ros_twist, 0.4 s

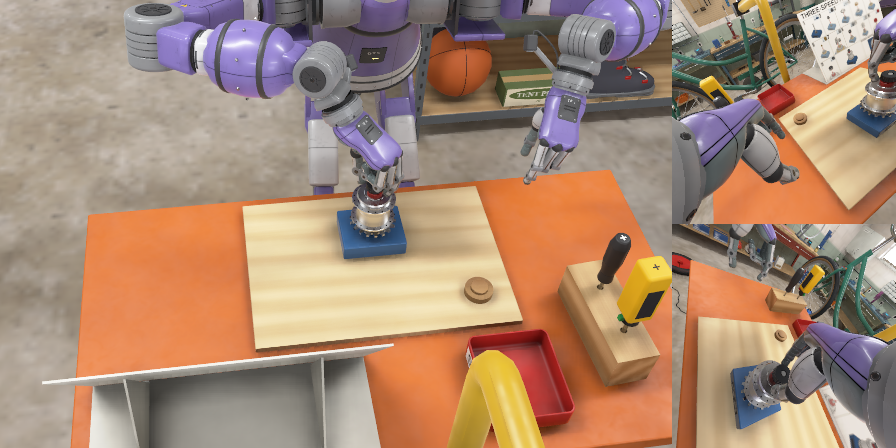R 493 -60 151, 1 -1 -100, 63 78 -1, 20, tips 14 22 124, 15 71 125, 6 43 72, -10 41 63. L 473 201 158, -5 -26 -96, -98 17 0, 33, tips 15 -13 124, 15 -80 126, 6 -44 74, -10 -40 66. Camera 1425 -242 1119, -66 8 -75, 10 99 2

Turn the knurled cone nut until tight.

right_twist: {linear: {x: 0.000, y: 0.001, z: -0.001}, angular: {x: -0.01, y: 0.00, z: 2.01}}
right_gripper: {position: 0.020}
right_thumb: {thumb_x: 0.000, thumb_y: 0.000, thumb_z: 0.000}
right_index: {index_x: 0.000, index_y: 0.000, index_z: 0.000}
right_middle: {middle_x: 0.000, middle_y: 0.001, middle_z: 0.003}
right_ring: {ring_x: 0.000, ring_y: -0.001, ring_z: 0.003}
left_twist: {linear: {x: 0.000, y: 0.000, z: 0.000}, angular: {x: 0.00, y: 0.00, z: 0.00}}
left_gripper: {position: 0.033}
left_thumb: {thumb_x: 0.000, thumb_y: 0.000, thumb_z: 0.000}
left_index: {index_x: 0.000, index_y: 0.000, index_z: 0.000}
left_middle: {middle_x: 0.000, middle_y: 0.000, middle_z: 0.000}
left_ring: {ring_x: 0.000, ring_y: 0.000, ring_z: 0.000}
